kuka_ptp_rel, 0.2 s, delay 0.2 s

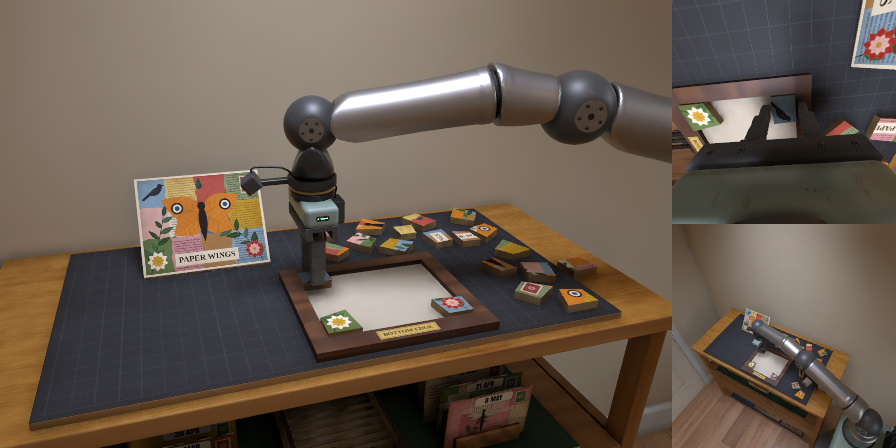R joints 14 69 -3 31 2 80 -15, 743 -190 44, 0 0 -100, -1 -100 0, 40. Torso joints 471. Base. Camera 942 545 449, -28 -87 -40, -95 30 1

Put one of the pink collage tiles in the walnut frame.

PTP_REL {A1 1.93, A2 -1.68, A3 -2.10, A4 2.64, A5 2.16, A6 -1.46, A7 14.14}
GRIP(61.2)
